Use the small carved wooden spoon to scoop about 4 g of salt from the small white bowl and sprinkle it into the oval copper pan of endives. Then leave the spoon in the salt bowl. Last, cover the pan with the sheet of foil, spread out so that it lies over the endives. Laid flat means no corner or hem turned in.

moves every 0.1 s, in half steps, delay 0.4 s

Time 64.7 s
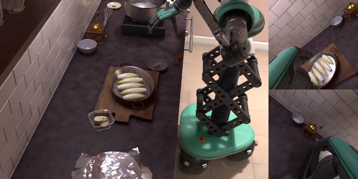C538 R543721728501600500401501515096t515488623i521606624m504606625r487607622l472604602e592685806 L540715631500600500599500486096t515512623i521394624m504394625r487393622l472396602e618727604

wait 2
Li501500500r500511501l500502501
Li502500500m501500500r500542494l502524507
Lm502500500r502564467l506554496
Li502500500r503553448l507562468
Lr502526452l504540454
Ll502514464
Lr500500492
Li500502501r500499497l501499493
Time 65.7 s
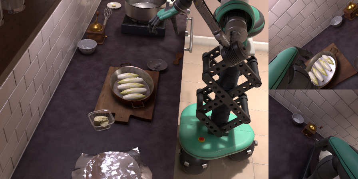C538 R543721728501600500401501515096t515488623i521606624m504606625r487607622l472604602e592685806 L540715631500600500599500486096t515512623i523395624m505394625r488448605l476435607e618727604

R500494515500500502500 L501506504500506500500t500494501i500509501m500506500
R503484538501502504500 L501514513499514498500t500489501i500514501m500512500
R505472563502504509500 L501524521497524495500t500489501i500512500m500512500
R505462584503506513500 L501530529495530495500t500488500i500510499m500512500
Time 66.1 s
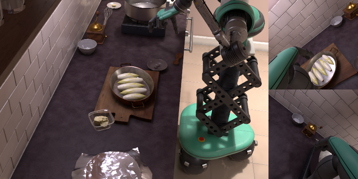C538 R543721728501600500401501515096t515488623i521606624m504606625r487607622l472604602e592685806 L540715631500600500599500486096t515512623i524395624m506394625r490460567l478462564e618727604

R505458594503508513500 L500536531495534495500t500487500i500511500m500512500
R504458596503508513500 L500538533497536495500t500488500i500505500m500512500
R504460596505506514500 L500538531497536495500t500494500i500505500m500505500
R505460594505506514500 L501538529497536495500t500499500i500501500
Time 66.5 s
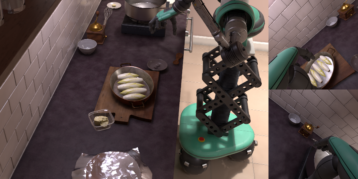C538 R543717737496600501401496517096t515488623i521606624m504606625r487607622l472604602e597685816 L540719634502600499596498474079t515501624i524409625m506405625r490460566l479461559e618728604

R505458594503506511500 L501538529495536495500t500492500i500506500m500503500r500500499l500500499
R505458594503506511500 L500538531496536493500t500498500i500501500m500502500r500500501l500501500
R504460596503508513500e555514551 L502538532498536493500t500493500i500504500m500504500r500500499
R504460596505508514500 L502538532497536495500t500502500i500498500m501500500r500500501l500500501
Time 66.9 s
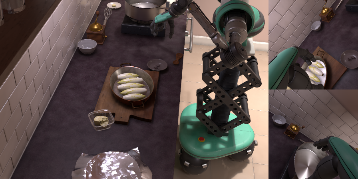C538 R544709758486599504403485521096t515488623i521606624m504606625r487607622l472604602e607687830 L540727640504600494586494450058t515490624i524417625m506417625r490460566l479461559e618729604

R505460594505506514500 L501532527497532495500i500499500
R505458594503506513500 L501524521497524495500
R505464584503506511500 L499516512499514498500
R504472565504506509500
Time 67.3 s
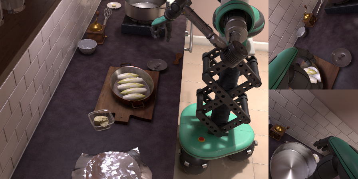C538 R545699780476597507407475526096t515488623i521606624m504606625r487607622l472604602e618690840 L541736647507599489567488427049t515485624i524421625m506419625r490460566l478461559e617726604

R503484538
R500492515
hold
hold
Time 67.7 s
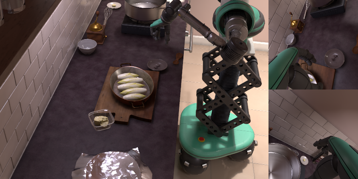C538 R545692796469595510410468529096t515488623i521606624m504606625r487607622l472604602e626695847 L541740650507599487558485420053t515487624i524419625m507419625r490460566l478461560e617723604

hold
hold
L502502500500502500500
L504506501502506500500
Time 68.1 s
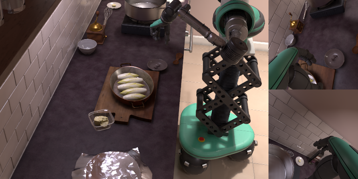C538 R546691800468594511411466529096t515488623i521606624m504606625r487607622l472604602e627695848 L540740650507599487558485420053t515487624i524419625m507419625r490460566l478461560e617723604

L506512501502510499500
L507518504502512499500
L509522506503516497500
Re502500500 L510526511503520497500e493520502
L511530515503526497500e489528503
